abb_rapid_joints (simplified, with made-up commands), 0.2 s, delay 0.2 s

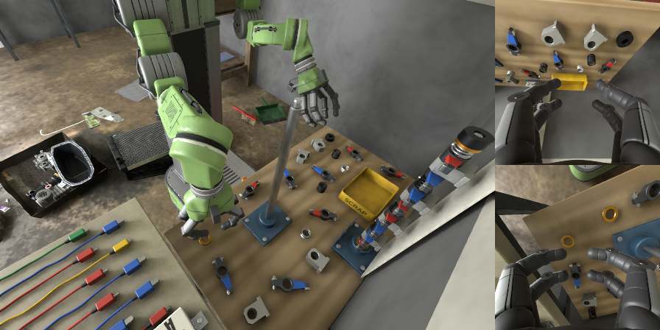R joints 17 -7 46 66 48 -132 -38, 481 -323 800, 0 0 -100, 36 93 0, 27, tips 18 -22 131, 18 21 131, -18 21 131, -18 -22 130. L joints -18 -45 43 110 10 -81 -47, 451 134 869, 67 1 -75, -2 100 0, 50, tips 18 33 146, 18 -33 147, -18 -33 147, -18 33 147. Torso joints 697. Base. Camera 694 -448 1285, -46 48 -75, 68 73 5
T_ROB_R: MoveAbsJ [17.5,-6.8,45.9,65.8,48.4,-132.1,-38.3], v10, fine, tool0;
T_ROB_R: g_MoveTo 27.1;
T_ROB_R: Set_thumb [18.4,-21.6,130.7];
T_ROB_R: Set_index [18.4,21.5,130.9];
T_ROB_R: Set_middle [-18.4,21.5,130.9];
T_ROB_R: Set_ring [-18.4,-21.6,130.4];
T_ROB_L: MoveAbsJ [-18.1,-44.7,43.0,110.2,9.7,-81.3,-47.2], v10, fine, tool0;
T_ROB_L: g_MoveTo 49.6;
T_ROB_L: Set_thumb [18.4,32.7,146.4];
T_ROB_L: Set_index [18.4,-32.9,146.6];
T_ROB_L: Set_middle [-18.4,-32.9,146.6];
T_ROB_L: Set_ring [-18.4,32.9,146.6];
Set_torso [696.7];
Set_base [0.0,0.0,0.0];

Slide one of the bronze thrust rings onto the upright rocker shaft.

T_ROB_R: MoveAbsJ [19.8,-5.9,39.4,66.2,42.9,-123.3,-46.1], v150, fine, tool0;
T_ROB_R: g_MoveTo 27.2;
T_ROB_R: Set_index [18.4,21.6,130.4];
T_ROB_R: Set_middle [-18.4,21.6,130.4];
T_ROB_R: Set_ring [-18.4,-22.2,130.5];
T_ROB_L: g_MoveTo 49.8;
T_ROB_L: Set_thumb [18.4,32.1,146.1];
T_ROB_L: Set_index [18.4,-33.2,146.6];
T_ROB_L: Set_middle [-18.4,-33.2,146.6];
T_ROB_L: Set_ring [-18.4,33.1,146.6];
Set_base [0.1,0.1,0.0];
